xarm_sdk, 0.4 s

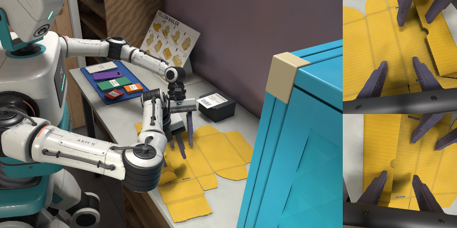R 469 -59 39, 27 3 -96, 96 12 27, 60. L 519 41 19, 1 -51 -86, -100 -1 -1, 59. Base. Camera 286 -852 780, 17 81 -56, 98 -19 2
right.set_servo_cartesian([468.7, -58.7, 39.1, 164.3, 0.3, 96.8])
right.set_gripper_position(400)
left.set_servo_cartesian([519.3, 40.7, 19.3, -179.3, -30.6, -90.0])
left.set_gripper_position(395)
base.move(0.0, 0.0, 0.0)

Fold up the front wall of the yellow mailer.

right.set_servo_cartesian([451.4, -61.4, 60.2, 163.8, 0.2, 96.6])
right.set_gripper_position(399)
left.set_servo_cartesian([516.7, 40.4, 10.4, -180.0, -30.1, -89.9])
left.set_gripper_position(396)
base.move(0.1, 0.2, 0.0)
